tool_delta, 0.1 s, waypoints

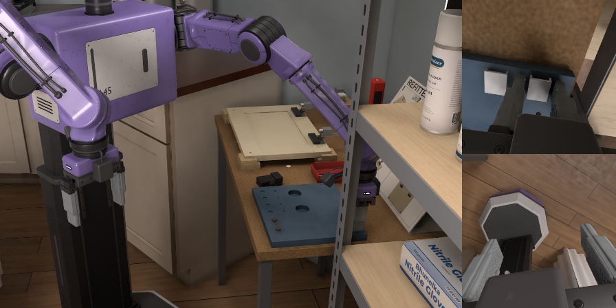R -258 568 915, 0 100 0, -67 0 -74, 94. L 308 738 1131, -1 100 0, 14 0 -99, 33. Base. Camera 1548, 0 44 90, 100 -1 0

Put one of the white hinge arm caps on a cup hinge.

R500500500500500499500 L500500499500500499467 B500500500
